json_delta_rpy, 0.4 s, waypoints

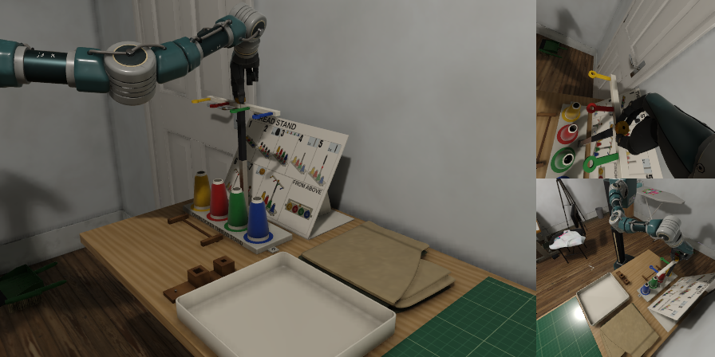R 629 -484 1147, 2 0 -100, 82 57 1, 21, tips 14 29 125, 24 65 126, 7 65 125, -10 40 64, -21 39 58. Base. Camera -474 -1095 1384, 84 41 -35, 43 -90 -2

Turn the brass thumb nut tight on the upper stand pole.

{"arm": {"position": {"x": -1.1, "y": 0.3, "z": 2.2}, "rotation": {"roll": 0.8, "pitch": -0.3, "yaw": -44.0}, "grip": 0.06, "thumb": {"thumb_x": 2.9, "thumb_y": 14.7, "thumb_z": -4.2}, "index": {"index_x": -0.9, "index_y": -7.7, "index_z": -2.0}, "middle": {"middle_x": -1.0, "middle_y": -7.2, "middle_z": -2.4}, "ring": {"ring_x": 0.0, "ring_y": -0.1, "ring_z": -4.4}, "little": {"little_x": 0.9, "little_y": 0.6, "little_z": -3.9}}, "base": {"forward": -0.2, "left": 0.0, "turn_left": 0.0}}
